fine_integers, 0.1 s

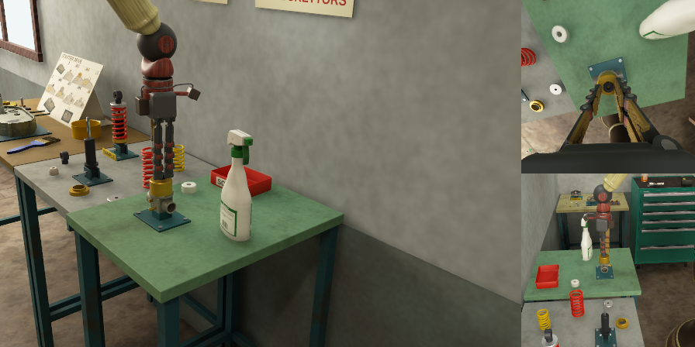R 657 -8 130, 0 0 -100, -17 -99 0, 28. Camera 140 -963 539, 61 71 -36, 77 -64 5
65725,-800,13043,31304,-2645,9,2762

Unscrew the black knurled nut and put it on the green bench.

65761,-803,13056,31299,-2688,10,3389
